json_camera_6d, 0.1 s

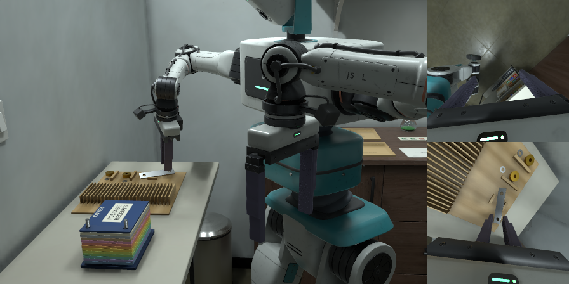R -146 66 1375, -6 84 54, -33 -53 78, 26. L 116 128 739, 3 96 29, -71 22 -67, 122. Base. Camera 505, -3 -96 -29
{"right": {"position": [-0.146, 0.066, 1.375], "rotation": [-0.941, 0.129, -0.313, -0.333, -0.525, 0.783], "gripper": 0.026}, "left": {"position": [0.116, 0.128, 0.739], "rotation": [0.703, 0.189, -0.686, -0.711, 0.225, -0.666], "gripper": 0.122}, "base": [0.000, 0.000, 0.000]}

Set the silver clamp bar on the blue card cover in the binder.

{"right": {"position": [-0.146, 0.070, 1.382], "rotation": [-0.941, 0.127, -0.313, -0.337, -0.379, 0.862], "gripper": 0.036}, "left": {"position": [0.116, 0.128, 0.739], "rotation": [0.703, 0.189, -0.686, -0.711, 0.224, -0.667], "gripper": 0.122}, "base": [0.000, 0.000, 0.000]}
